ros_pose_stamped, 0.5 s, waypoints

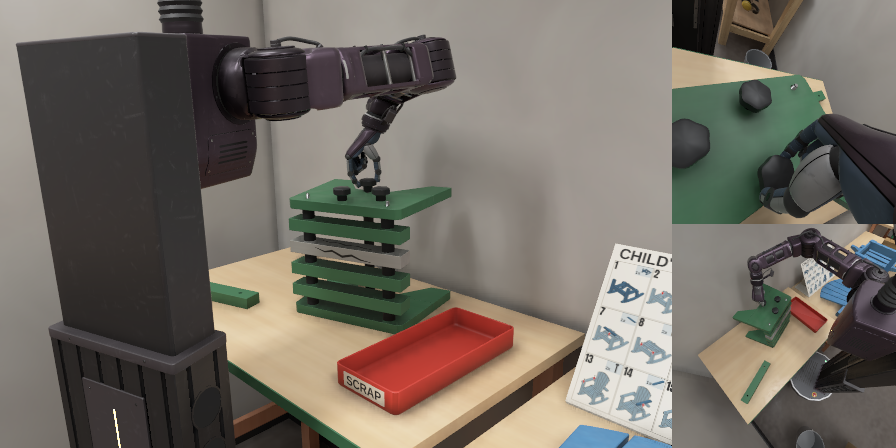R 520 -72 1046, 13 -23 -97, -43 86 -26, 19, tips 14 18 105, 13 61 105, 5 38 53, -8 35 48, -18 34 43. Base. Camera -635 -665 1290, 83 49 -26, 50 -87 -4
pose: {position: {x: 0.5203, y: -0.0725, z: 1.0456}, orientation: {x: -0.229, y: 0.965, z: -0.126, w: 0.035}}
gripper: {position: 0.0189}
thumb: {thumb_x: 0.0137, thumb_y: 0.0179, thumb_z: 0.1045}
index: {index_x: 0.0130, index_y: 0.0612, index_z: 0.1053}
middle: {middle_x: 0.0052, middle_y: 0.0375, middle_z: 0.0531}
ring: {ring_x: -0.0082, ring_y: 0.0352, ring_z: 0.0477}
little: {little_x: -0.0181, little_y: 0.0342, little_z: 0.0432}
base: {forward: 0.0000, left: 0.0000, turn_left: 0.000}

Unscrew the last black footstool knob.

pose: {position: {x: 0.5204, y: -0.0737, z: 1.0459}, orientation: {x: -0.717, y: 0.685, z: -0.091, w: 0.095}}
gripper: {position: 0.0037}
thumb: {thumb_x: 0.0120, thumb_y: 0.0313, thumb_z: 0.1015}
index: {index_x: 0.0145, index_y: 0.0471, index_z: 0.1022}
middle: {middle_x: 0.0052, middle_y: 0.0375, middle_z: 0.0530}
ring: {ring_x: -0.0083, ring_y: 0.0353, ring_z: 0.0476}
little: {little_x: -0.0181, little_y: 0.0352, little_z: 0.0422}
base: {forward: 0.0001, left: 0.0000, turn_left: 0.000}
